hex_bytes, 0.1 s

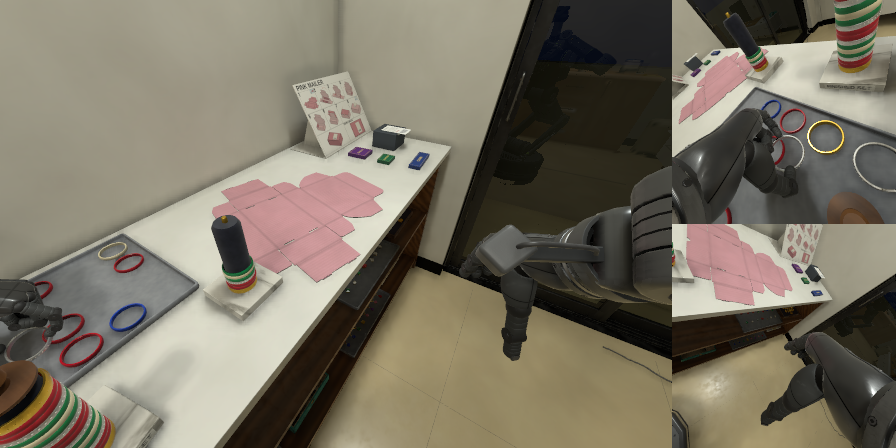R 194 288 216, 0 100 0, 0 0 100, 96, tips 15 -12 123, 21 106 124, 4 106 125, -13 107 122, -28 104 102. L -509 430 242, 8 98 -16, -89 0 -45, 32, tips 15 -14 112, 15 -79 112, 6 -44 66, -10 -42 59, -22 -41 53. Base. Camera 1266, 0 60 80, 100 0 0

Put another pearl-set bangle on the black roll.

8008008008008008000008008008008008008008008008008008008008008008007EF6DE7F5800800800D2E8008008008008008008008008008017F97EF800800800800800800
